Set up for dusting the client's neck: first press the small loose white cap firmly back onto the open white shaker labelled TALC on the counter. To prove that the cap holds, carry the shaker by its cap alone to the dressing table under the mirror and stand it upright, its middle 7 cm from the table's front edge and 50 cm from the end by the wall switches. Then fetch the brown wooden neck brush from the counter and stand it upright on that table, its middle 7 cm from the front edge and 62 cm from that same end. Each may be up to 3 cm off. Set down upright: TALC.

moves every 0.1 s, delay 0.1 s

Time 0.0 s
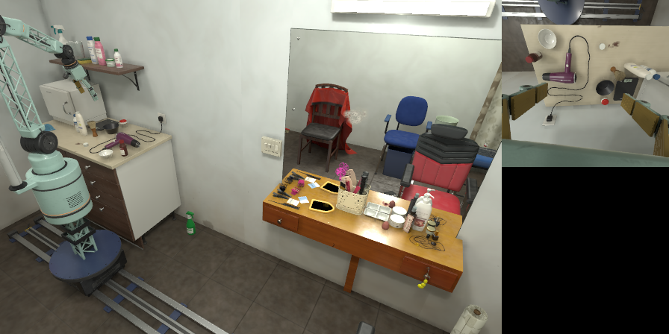C531 R207668775510595528422489562176e178537646

hold
B498500500
B493500499
B486500497
B479500495
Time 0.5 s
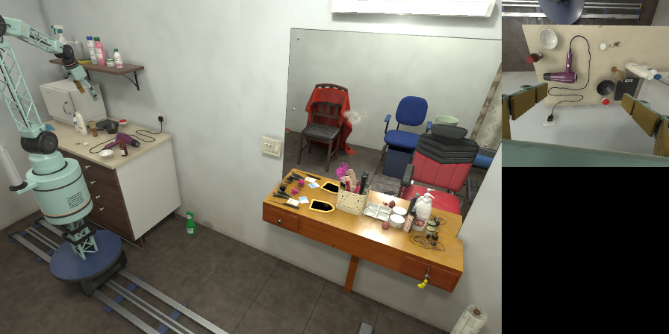C531 R209668774510595528422490562176e179537645

B472500493
B465500492
B459499491
B454499490
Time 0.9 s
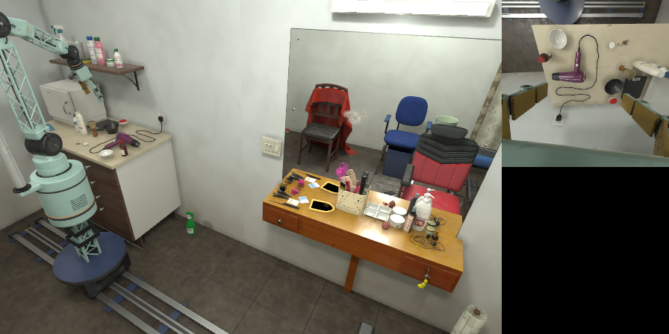C531 R222668767510595528423490563176e188537640

B449499489
B444498488
B439498487
B436497486
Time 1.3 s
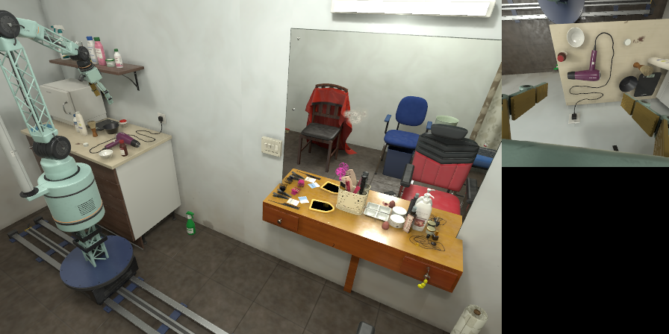C531 R246668755511595528426490566176e206537629

B433496485
B432495485
B430494484
B429493484
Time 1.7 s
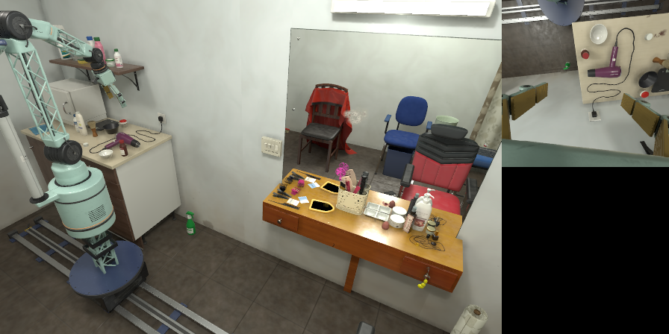C531 R275667738512595527429489569176e230537615

B429493484
B431492485
B433491485
B436491486
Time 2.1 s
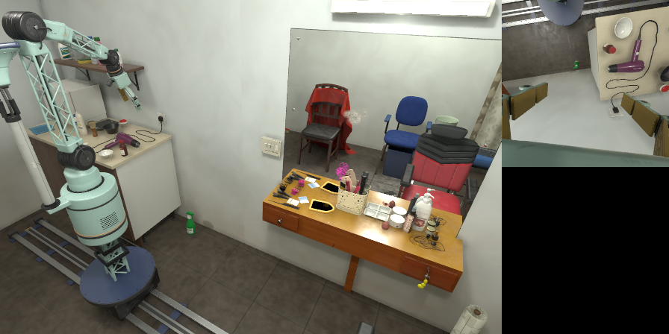C531 R307667721513595527432489572176e256537600

B438491486
B442491487
B446491488
B451491489
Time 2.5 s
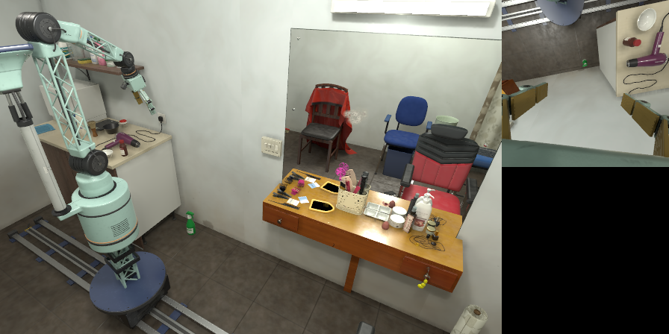C531 R334668706514595526435489575176e278537587

B457491490
B462492492
B468494493
B475495494
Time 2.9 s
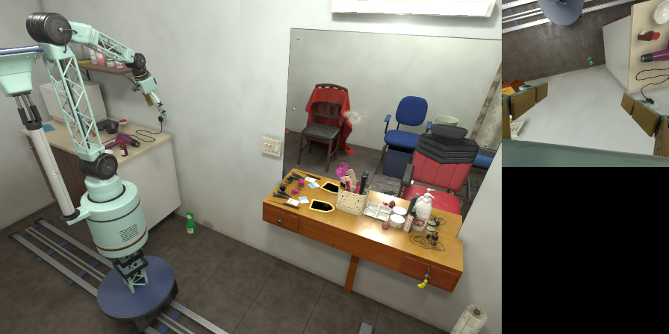C531 R353668696515595526437489577176e295537577

B482496496
B489497498
hold
hold
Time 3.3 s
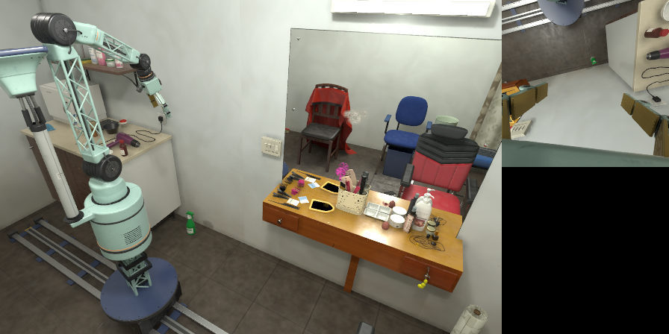C531 R360667692515595526438489577176e302537573

hold
hold
hold
hold
hold
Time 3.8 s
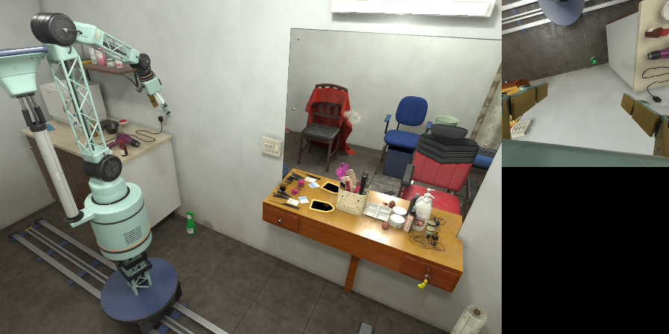C531 R360668692516595526438489577176e302537573

R493503502501501501460
R485506504502502503460
R471511509504504505460
R459515512505506507460
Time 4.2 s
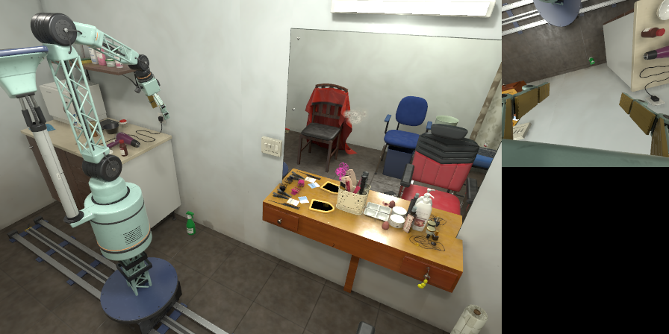C531 R356669693514595527440486579163e303537572

R448518515506508510460
R443519516507509512460
R440519516507510514460
R439518516507511515460
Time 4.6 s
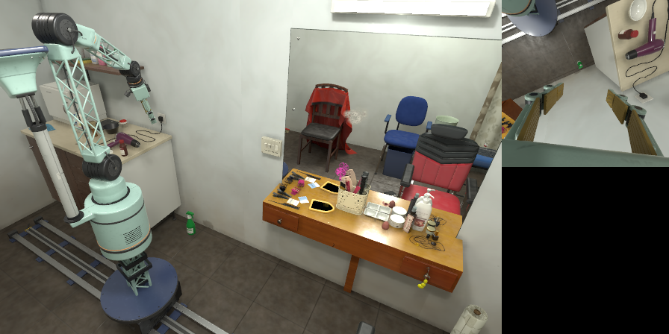C531 R334677700507594534453473584105e304537573

R439517516507512516467
R439516516506512517500
R438514516506513517500
R438513517505514518500
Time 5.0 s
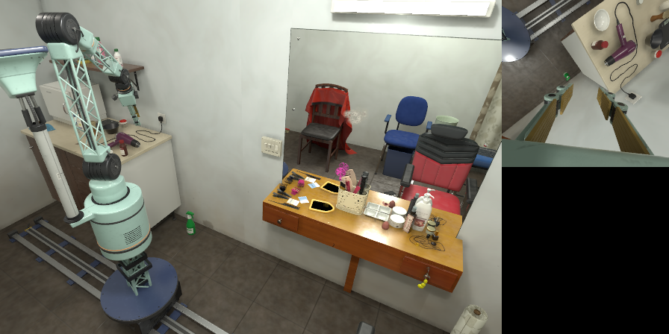C531 R309684707497591542476459588065e305537577

R438512517504515518500
R439511519504516519500
R438510520503517519500
R439509521502519519500
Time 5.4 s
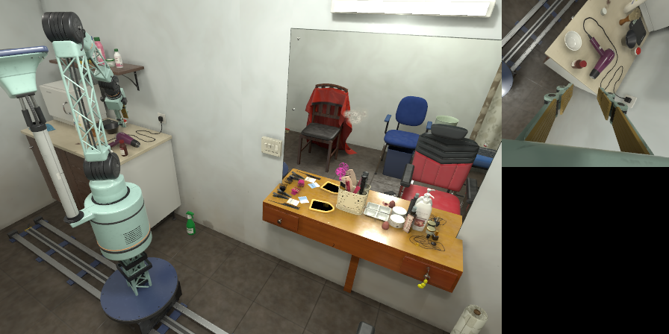C531 R284690715488586549507451587065e305537586

R439508522502519519500
R439506522502518518500
R444502519501515515500
R450498517501513512500
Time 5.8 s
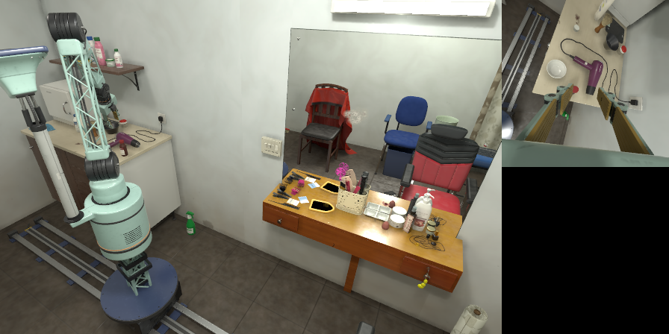C531 R261696725483581556541455579065e299538602

R452496516501512512500
R446498519501514513500
R440501522501515514500
R437506523502516515500
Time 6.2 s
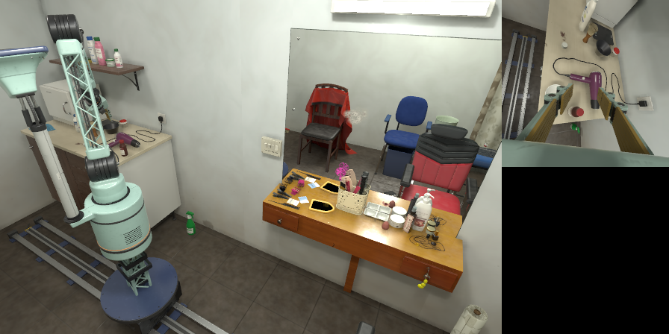C531 R241699733482578560564463568065e290541613

R437508523502516515500
R437509522503516515500
R438511520503515514500
R438514517503514514500
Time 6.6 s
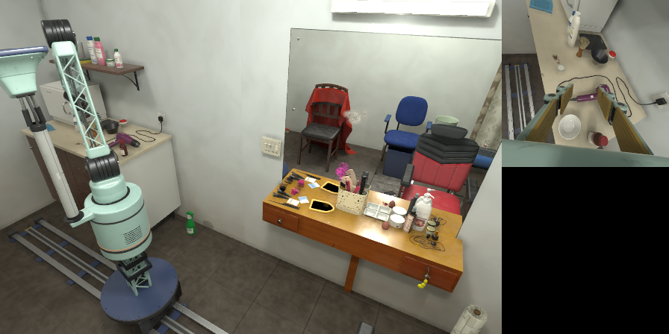C531 R216704742483573566584476548065e274547626

R440516515503514514500
R441517512503513513500
R444517510503512512500
R455515507503510510500
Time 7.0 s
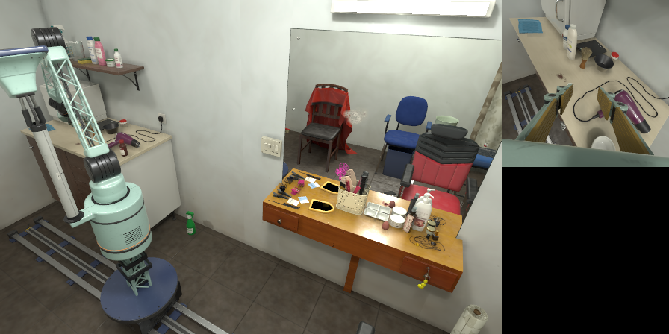C531 R191711748486569571595490528065e253556636

R467512504502506508500
R480506502502503506500
R489503502501501504500
R495502501501500502500
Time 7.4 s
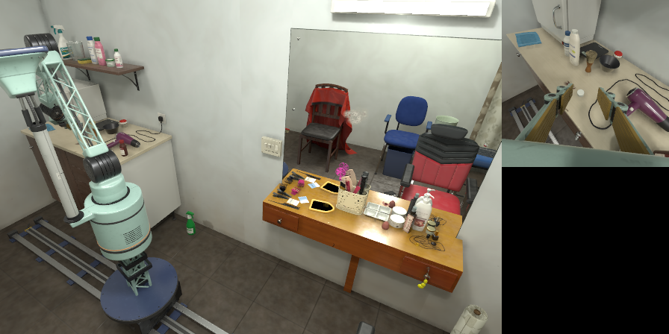C531 R179715749487566574598499518065e240563640

R497501501500500501500
hold
hold
hold
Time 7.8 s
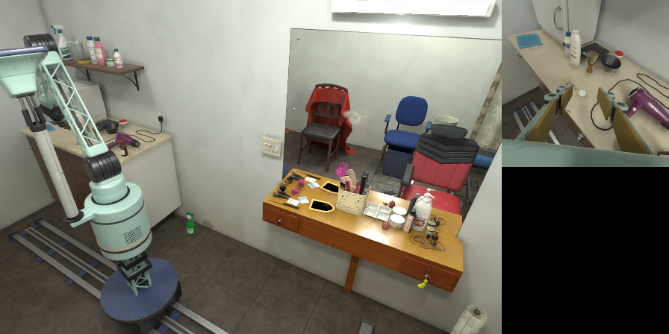C531 R177716749486566574598500518065e239564640

R499507503
R498515508
R495529515499499500500
R493538520498499500500
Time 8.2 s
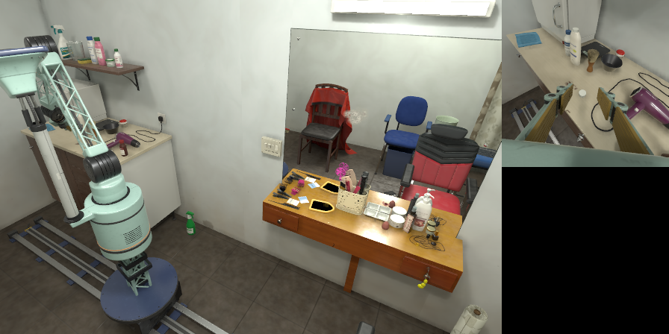C531 R177720752486566574598500518065e237566643

R492546523498499500500
R493548522499498500500
R495541517
R497533511499499501500
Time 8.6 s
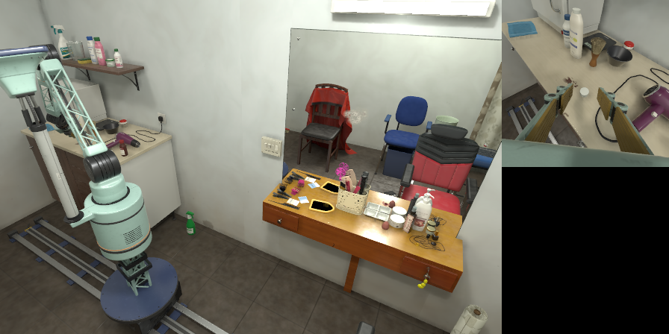C531 R174739761486568572598499520065e229578656

R498520505
R499512503
R499506501
R500503501
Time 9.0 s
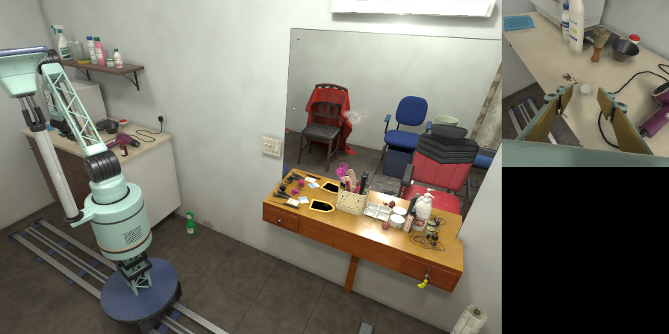C531 R173747763485568571598500520065e225585663

R500501500
hold
hold
hold
R499504506500500500497
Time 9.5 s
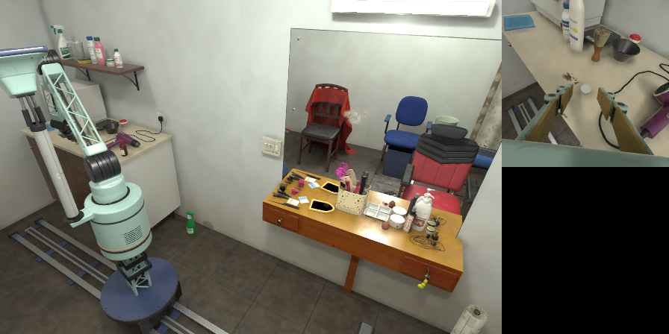C531 R173748763485568571598501520065e225586663

R498510513
R497517520
R497519523
R497518520501499500500
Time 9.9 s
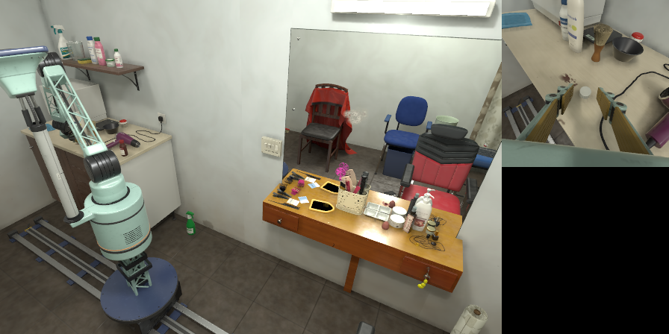C531 R172753769485569571598500520062e223590667

R498516514
R498512507
R499509504500500500500
R499504502
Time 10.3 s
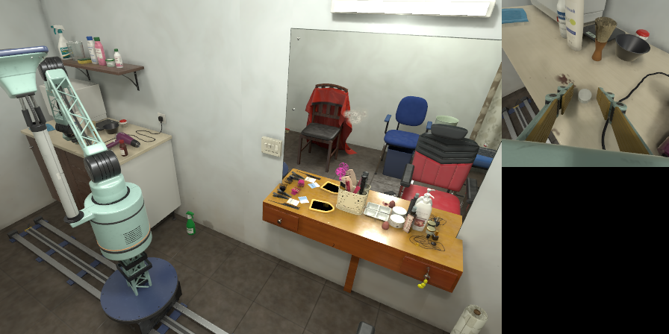C531 R171759775485568571598500521062e221596673

R500501501
hold
R500500500500500500460
R500500500500500500460
R500500500500500500460
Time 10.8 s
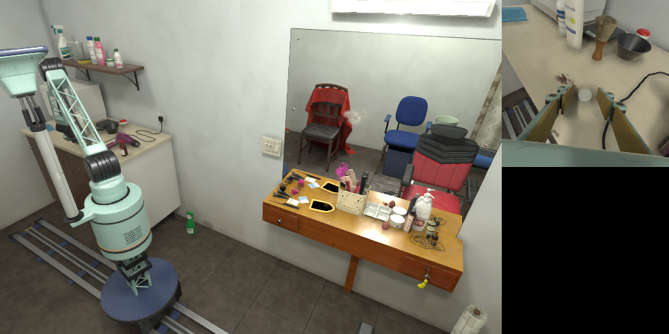C531 R171760775485568571598500521062e221597674

R500500500500500500460
R500500500500500500460
R500500500500500500465
hold
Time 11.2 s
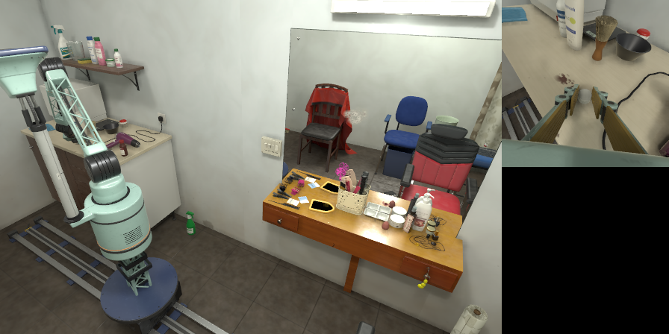C531 R171760775485568571598500521034e221597674

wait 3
R500493499500501500500
R500484499500502500500
R500468499500503500500
R500455500500504500500
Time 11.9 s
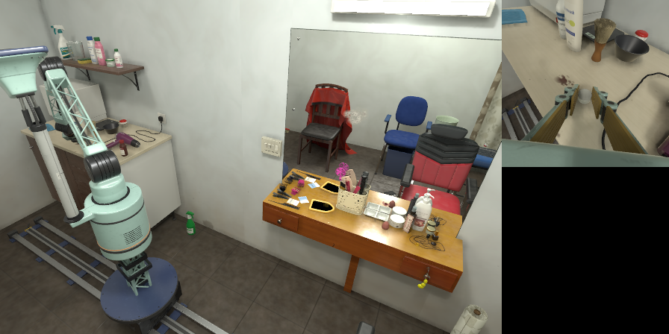C531 R171757775486568572598500520034e221596672

R501447499499505500500
R500444500499505500500
R499444501500506500500
R499444502501506499500
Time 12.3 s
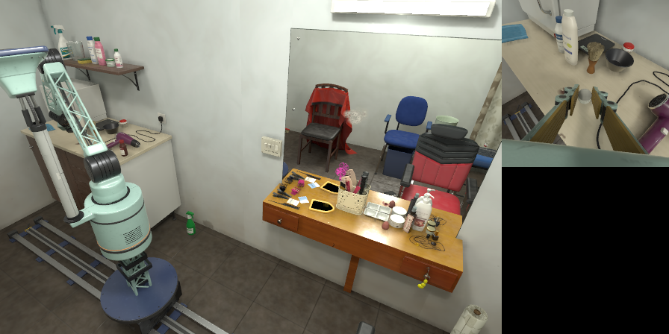C531 R172736775489569572599501514034e228583662

R496446507501506499500
R493449513500506500500
R487455521500505500500
R483462528501505500500
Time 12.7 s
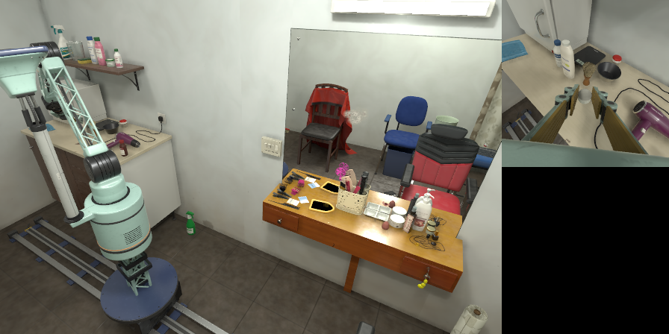C531 R170713778496569572600500505034e233574654

R478473534502504500500
R476481538502504500500
R476489540503503500500
R476495541503502500500
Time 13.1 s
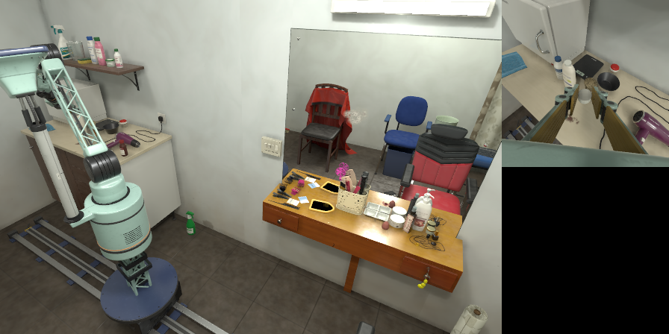C531 R161700791501570571600500499034e230579658

R476500541503501501500
R476501541503501501500
R476502541503501501500
R477502540503502501500
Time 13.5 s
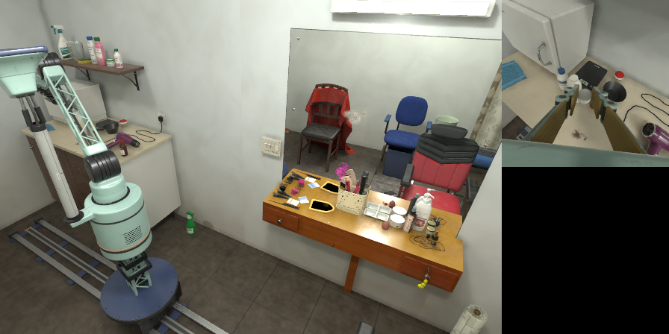C531 R151698807504570571600500495034e222592668

R480502536
R483501530
R489501520503500500500
R494501512503500500500
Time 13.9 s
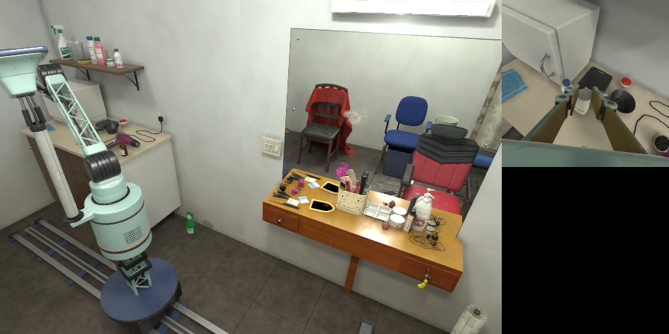C531 R142699822506570571600500492034e215607678

R497501506
R499501503
R499501501
hold
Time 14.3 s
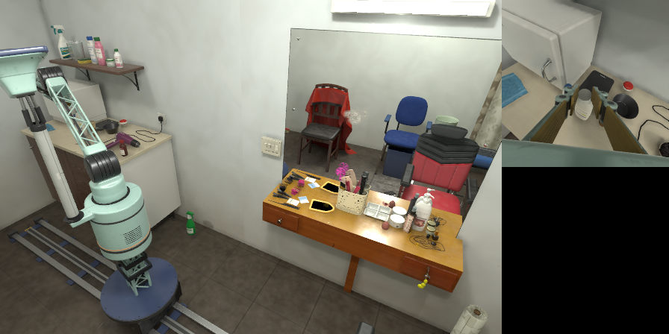C531 R140699825506568573600500492034e213611680

hold
hold
hold
R502505500503501500500
R503510498506501500500
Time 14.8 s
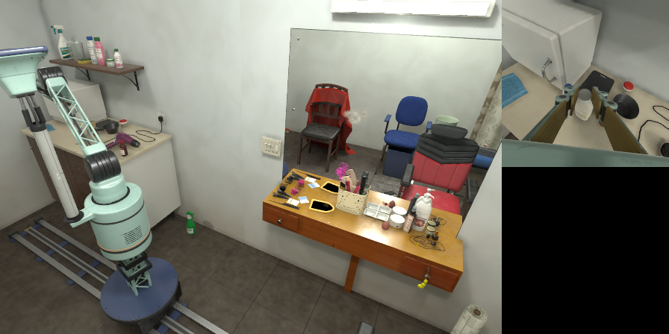C531 R140699825506568573600500492034e213611680

R503511497510500499500
R503507496513500499500
R503506497514500499500
R502507498514500498500
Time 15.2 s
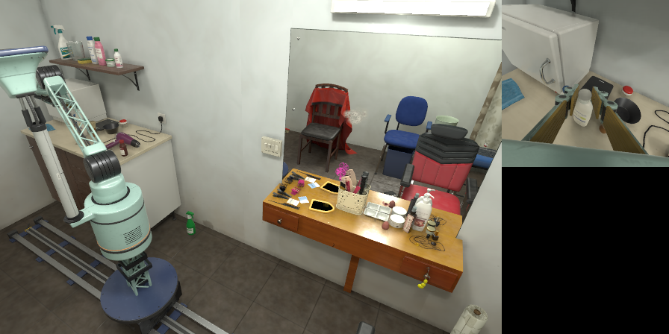C531 R142703824506556583600501492034e212609677

R500508498513501498500
R499507498512501499500
R500507499510501499500
R500508500507500499500
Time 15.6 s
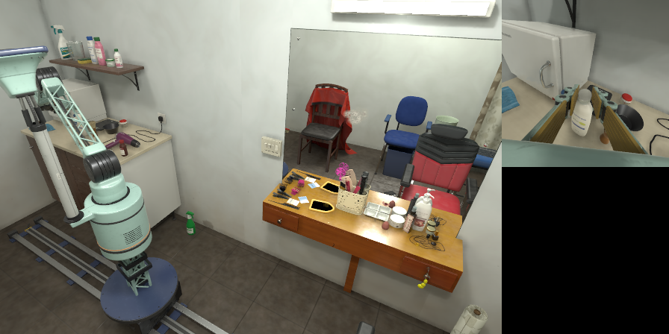C531 R142706823507541591600500492034e209611675

R500507500
R500506500
R501503503
R500502506
